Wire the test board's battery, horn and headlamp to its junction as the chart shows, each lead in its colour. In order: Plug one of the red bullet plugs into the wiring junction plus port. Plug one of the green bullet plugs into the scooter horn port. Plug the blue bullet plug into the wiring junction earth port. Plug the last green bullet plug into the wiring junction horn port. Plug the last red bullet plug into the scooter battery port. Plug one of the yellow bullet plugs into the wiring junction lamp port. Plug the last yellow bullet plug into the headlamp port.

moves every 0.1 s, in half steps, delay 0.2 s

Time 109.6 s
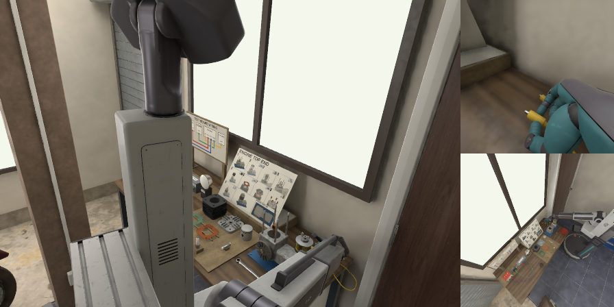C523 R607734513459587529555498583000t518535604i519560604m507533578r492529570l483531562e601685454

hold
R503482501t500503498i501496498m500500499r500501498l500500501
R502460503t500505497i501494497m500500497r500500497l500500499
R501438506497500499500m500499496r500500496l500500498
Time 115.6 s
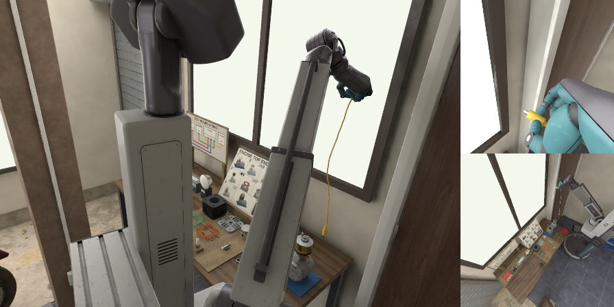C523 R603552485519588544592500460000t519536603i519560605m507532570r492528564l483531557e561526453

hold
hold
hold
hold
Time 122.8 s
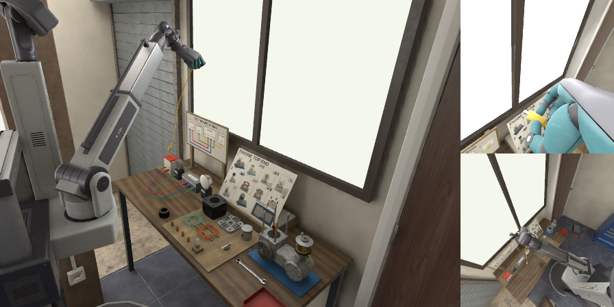C523 R461552619519588544592500460000t518536603i519560604m507532570r492528564l483531557e420526586

hold
hold
hold
hold
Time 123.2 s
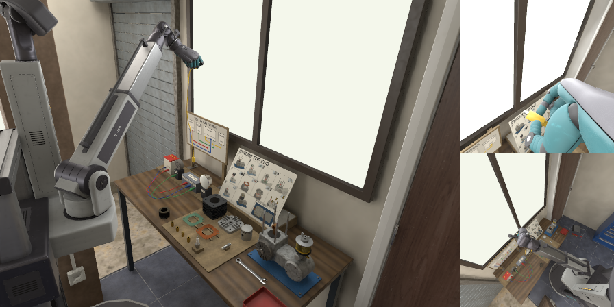C523 R460552621519588544592500460000t518536603i519560604m507532570r492528564l483531557e418526589

hold
hold
hold
hold
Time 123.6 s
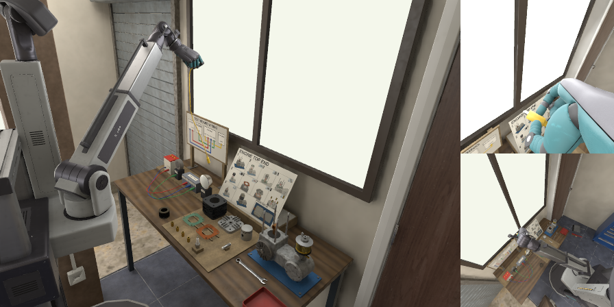C523 R460552621519588544592500460000t518536603i519560604m507532570r492528564l483531557e418527589

hold
hold
hold
hold
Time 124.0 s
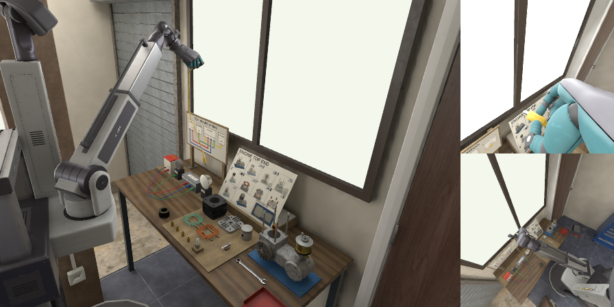C523 R460552621519588544592500460000t518536603i519560604m507532570r492528564l483531557e418527589

hold
hold
hold
hold
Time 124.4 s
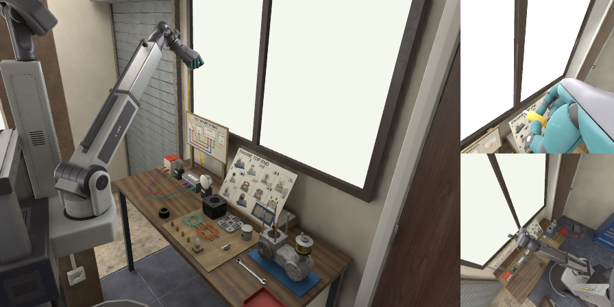C523 R460552621519588544592500460000t518536603i519560604m507532570r492528564l483531557e418527589

hold
hold
hold
hold
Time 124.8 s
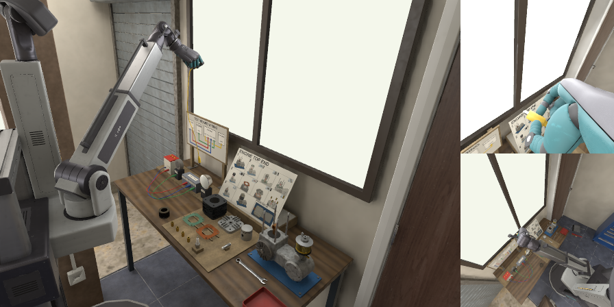C523 R460552621519588544592500460000t518536603i519560604m507532570r492528564l483531557e418527589

hold
hold
hold
hold
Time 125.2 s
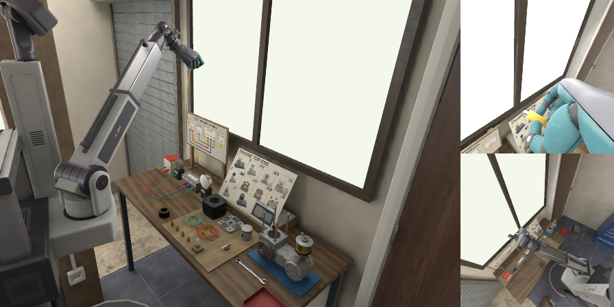C523 R460552621519588544592500460000t518536603i519560604m507532570r492528564l483531557e418527589

hold
hold
hold
hold
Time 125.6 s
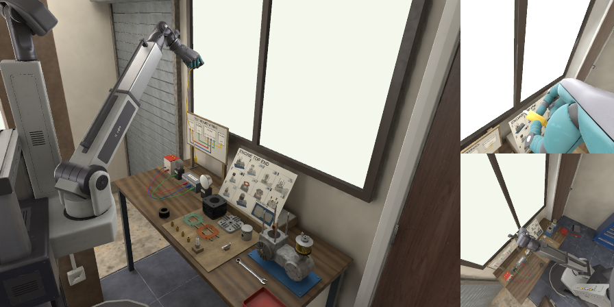C523 R460552621519588544592500460000t518536603i519560604m507532570r492528564l483531557e418527589

hold
hold
hold
hold
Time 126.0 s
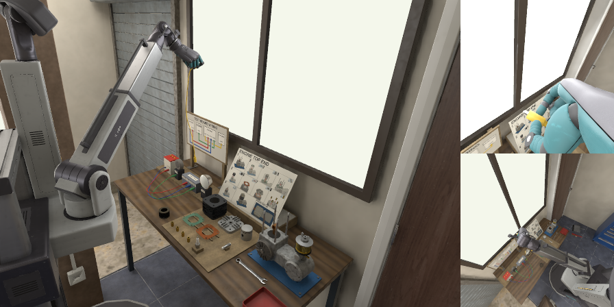C523 R460552621519588544592500460000t518536603i519560604m507532570r492528564l483531557e418527589

hold
hold
hold
hold
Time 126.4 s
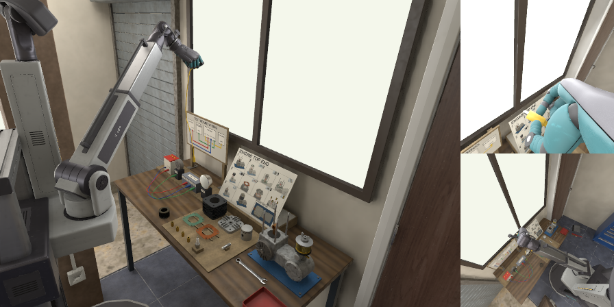C523 R460552621519588544592500460000t518536603i519560604m507532570r492528564l483531557e418527589

hold
hold
hold
hold
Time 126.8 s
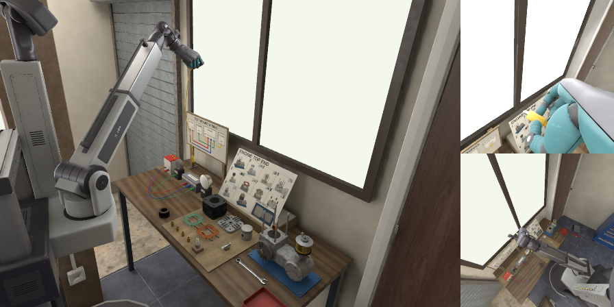C523 R460552621519588544592500460000t518536603i519560604m507532570r492528564l483531557e418527589

hold
Rt501504498i500493496
hold
hold
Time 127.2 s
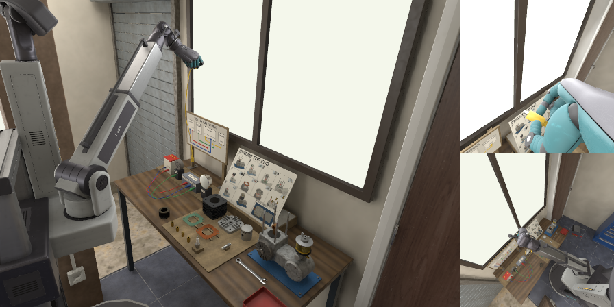C523 R460552621519588544592500460000t518536603i519560604m507532570r492528564l483531557e418527589

hold
hold
hold
hold
